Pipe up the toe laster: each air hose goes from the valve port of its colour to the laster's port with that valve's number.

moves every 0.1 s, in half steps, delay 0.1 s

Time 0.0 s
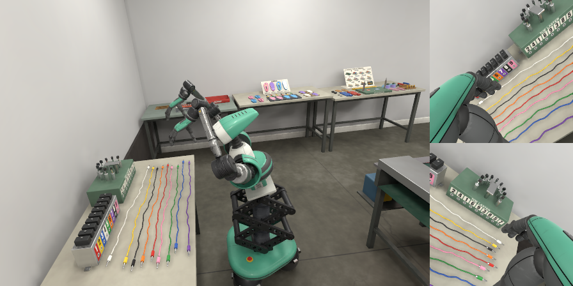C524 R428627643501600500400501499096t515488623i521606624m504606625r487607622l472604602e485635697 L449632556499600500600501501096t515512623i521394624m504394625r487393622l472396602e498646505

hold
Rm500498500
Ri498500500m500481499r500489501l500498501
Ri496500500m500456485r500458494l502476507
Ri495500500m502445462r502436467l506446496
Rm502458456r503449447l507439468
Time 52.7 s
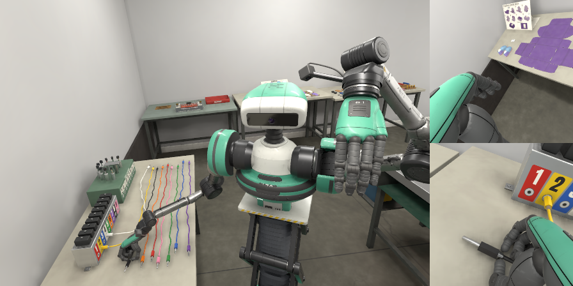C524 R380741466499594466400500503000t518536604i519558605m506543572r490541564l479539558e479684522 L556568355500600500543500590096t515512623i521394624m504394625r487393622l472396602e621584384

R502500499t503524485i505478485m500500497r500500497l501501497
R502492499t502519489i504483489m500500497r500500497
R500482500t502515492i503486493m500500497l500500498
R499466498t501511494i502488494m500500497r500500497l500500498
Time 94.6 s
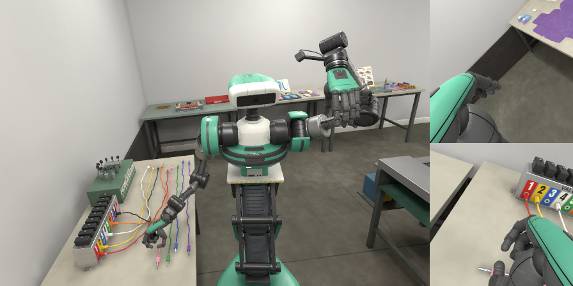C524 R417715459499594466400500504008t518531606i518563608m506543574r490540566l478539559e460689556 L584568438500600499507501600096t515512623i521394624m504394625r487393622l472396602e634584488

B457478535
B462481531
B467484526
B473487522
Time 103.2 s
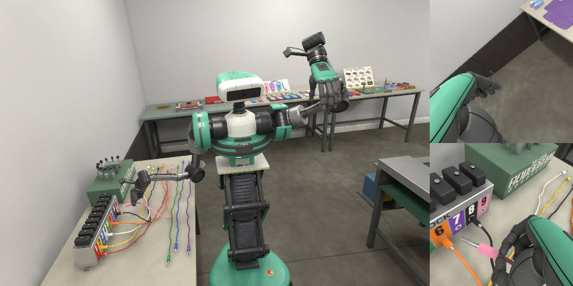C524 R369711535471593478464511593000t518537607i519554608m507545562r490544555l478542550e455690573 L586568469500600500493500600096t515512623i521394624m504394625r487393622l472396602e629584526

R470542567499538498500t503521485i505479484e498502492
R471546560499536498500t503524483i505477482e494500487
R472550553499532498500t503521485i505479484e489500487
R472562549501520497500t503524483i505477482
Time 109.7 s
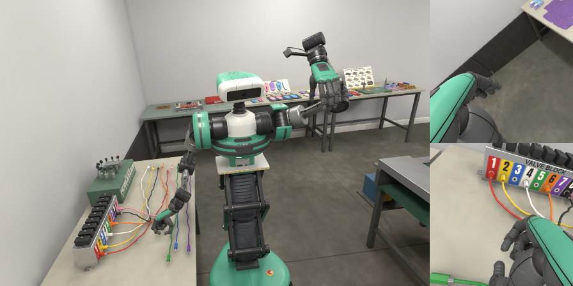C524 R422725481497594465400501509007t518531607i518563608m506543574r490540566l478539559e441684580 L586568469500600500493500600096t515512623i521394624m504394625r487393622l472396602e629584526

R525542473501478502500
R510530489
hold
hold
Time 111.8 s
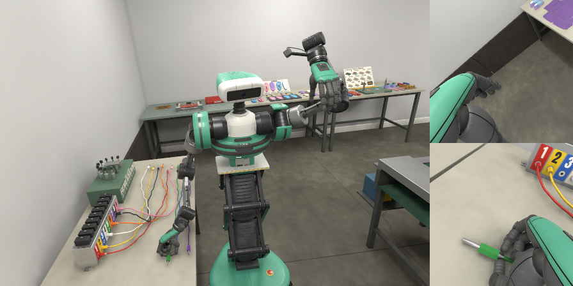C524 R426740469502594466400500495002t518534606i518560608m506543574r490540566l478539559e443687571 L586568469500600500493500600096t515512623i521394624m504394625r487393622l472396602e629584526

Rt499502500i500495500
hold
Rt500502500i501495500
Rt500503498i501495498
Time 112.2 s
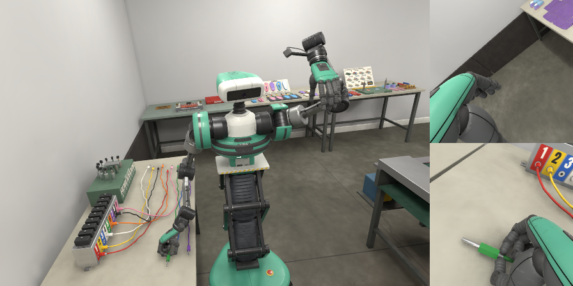C524 R425740469501594466400500495000t518536606i518557608m506543574r490540566l478539559e443687571 L586568469500600500493500600096t515512623i521394624m504394625r487393622l472396602e629584526

Rt501515491i503485490m500500497r500500497l501500498
Rt503525482i505477481
R500504500t504527480i506475480m501500497r500500497l501500497
R500494500m501500497r500500497
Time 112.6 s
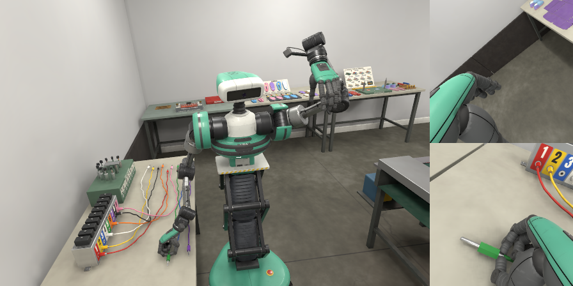C524 R425740469501594466400500495000t518538604i519554606m506543571r490540563l479539557e443687571 L586568469500600500493500600096t515512623i521394624m504394625r487393622l472396602e629584526

R501484502t503525482i505476482m500500497r500500497l501500497e490496503
R501468502t503524483i505477483m500500497r500500497
R500456500t503521486i505479486m500500497r500500497l500500498
R498452501t502518489i504482489m500500497r500501497l500500498
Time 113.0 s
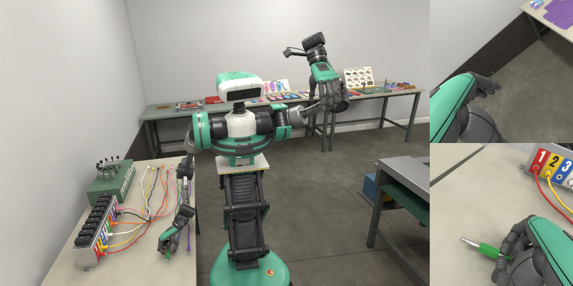C524 R425734469502594466400500495000t518538605i519555607m507543567r490540560l479539554e441687572 L586568469500600500493500600096t515512623i521394624m504394625r487393622l472396602e629584526

R500458500t501514492i503486492m500500497l500500498
R500476500t501513493m500500497r500501497l500501498
R500492500i503486492
hold
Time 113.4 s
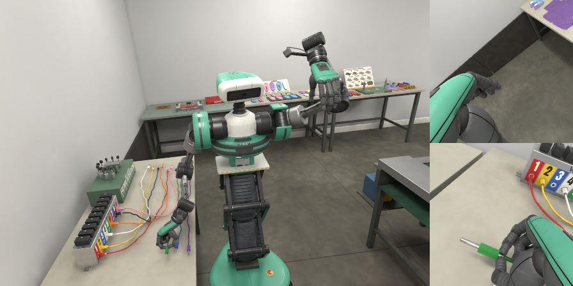C524 R425729469502594466400500495000t518537606i519555608m507543564r490541557l479540552e440686572 L586568469500600500493500600096t515512623i521394624m504394625r487393622l472396602e629584526

Rm500501499r499502499l500501499
R498498501
R485488501499508498500
R467476500499518498500
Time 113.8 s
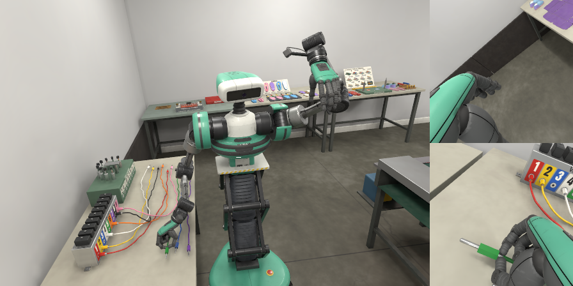C524 R424728469501594466400500498000t518537606i519554608m507544563r490543556l478541551e441686571 L586568469500600500493500600096t515512623i521394624m504394625r487393622l472396602e629584526

R453468505499528498500e499504480
R443464510499534498500e499502479
R439468516499538498500e501504479
R440472522498538496500e504504480
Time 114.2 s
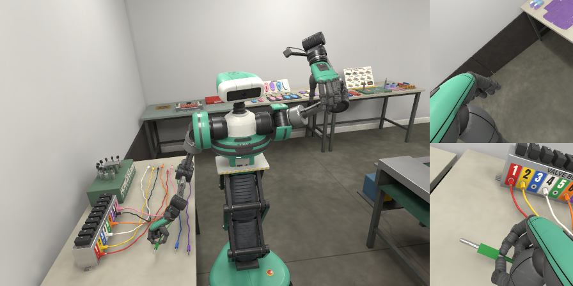C524 R412721471494594465402502521000t518537606i519554608m507544563r490543556l478541551e441687567 L586568469500600500493500600096t515512623i521394624m504394625r487393622l472396602e629584526

R440478528498538496500m500501500l500501500e502504486
R442482532499538498500
R444488536499536498500
R447490538499536498500
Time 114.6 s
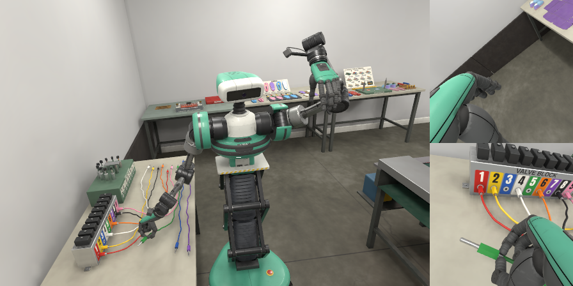C524 R399717478487593466412505548000t518537606i519554608m507545563r490543556l478542551e441688564 L586568469500600500493500600096t515512623i521394624m504394625r487393622l472396602e629584526

R449496542499536498500
R448500545499538498500
R449502547499538498500
R452506547499536498500e497498495
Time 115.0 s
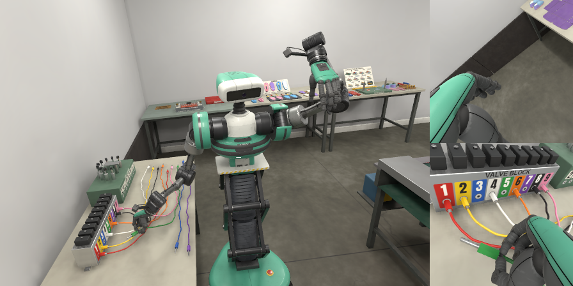C524 R387716487480593470429507570000t518537606i519554608m507545563r490543556l478542551e443688562 L586568469500600500493500600096t515512623i521394624m504394625r487393622l472396602e629584526

R455510546499536498500e496498495
R455512546499538498500
R457516545499538498500
R459518544499536498500
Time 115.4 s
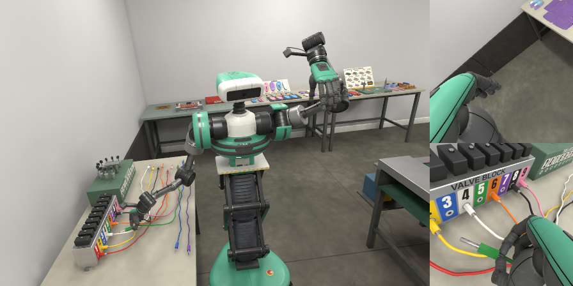C524 R377719498474593475451509587000t518537606i519554608m507545563r490543556l478542551e442688560 L586568469500600500493500600096t515512623i521394624m504394625r487393622l472396602e629584526

R461520543498536496500
R464520540498536496500
R466522536499536498500
R467524533499536498500
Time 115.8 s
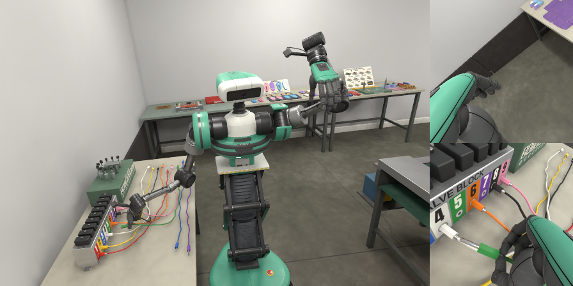C524 R369724507470594482477511597000t518537606i519554608m507545563r490543556l478542551e442688556 L586568469500600500493500600096t515512623i521394624m504394625r487393622l472396602e629584526

R464532531499530498500
R463538529500520500500t502516491i503485490e482492491
R469534519500510500500
R478526510t502518488i504483488
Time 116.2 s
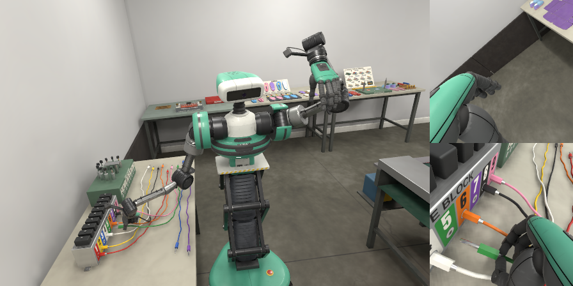C524 R361732513469594487493512599000t518537606i519554608m507545563r490543556l478542551e439687553 L586568469500600500493500600096t515512623i521394624m504394625r487393622l472396602e629584526

R488514503t503521486i504480485
Ri504480486
Rt502516490i503484490m500500499r500501499l500500499
Rt502514492i503486492
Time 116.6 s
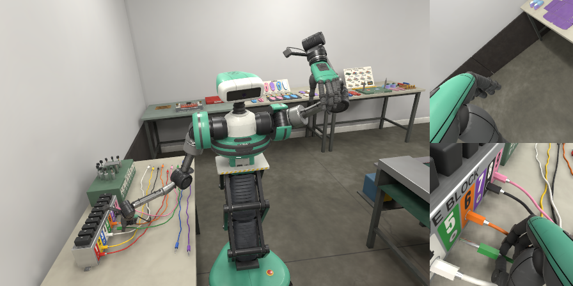C524 R360733513468594487493512599000t518537606i519554608m507545563r490543556l478542551e438686552 L586568469500600500493500600096t515512623i521394624m504394625r487393622l472396602e629584526

hold
R494500501i503486491l501500500
R487500502
R485498501
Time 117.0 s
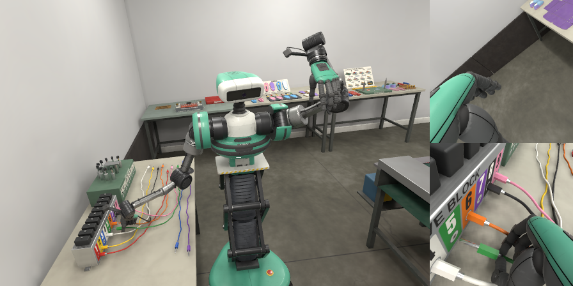C524 R358734513469594487493512599000t518537606i519554608m507545562r490543555l478542550e437686552 L586568469500600500493500600096t515512623i521394624m504394625r487393622l472396602e629584526

R484498499
R483498497
R485496496
R492496497t502516491i503485490m500500501r500500501l500500501
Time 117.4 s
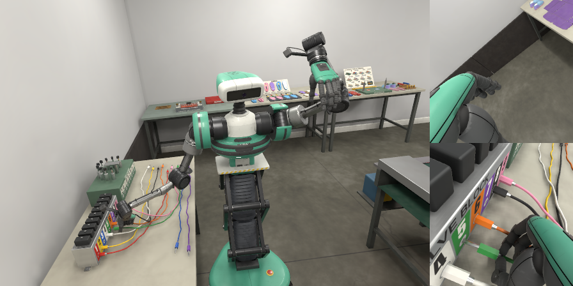C524 R355733513468594487493512599000t518537606i519554608m507545562r490543555l478542550e435685550 L586568469500600500493500600096t515512623i521394624m504394625r487393622l472396602e629584526

R497498499
Rt502514492i503486491
hold
hold
R491498500
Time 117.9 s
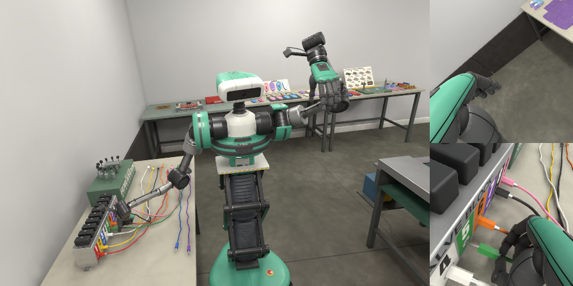C524 R355733512469594487493512599000t518537606i519554608m507545563r490543556l478542551e435684550 L586568469500600500493500600096t515512623i521394624m504394625r487393622l472396602e629584526

R479498499
R472496498t502516491i503485490
R470496497t503519488i504482487
R472494498t504521486i505480485
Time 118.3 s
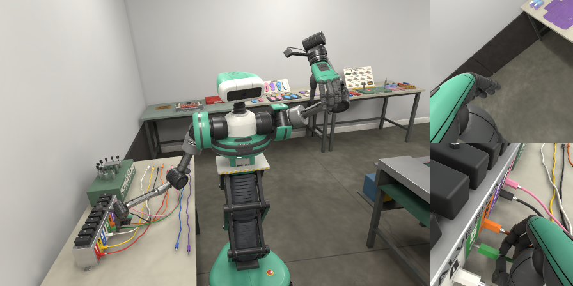C524 R352733512469594487493511599000t517537606i519554608m507545563r490543556l478542551e432683548 L587568469500600500493500600096t515512623i521394624m504394625r487393622l472396602e629584526

R471492499t504524483i505478482
R473496500t505526481i506476480
R477496498t505528478i507474477
R488498499
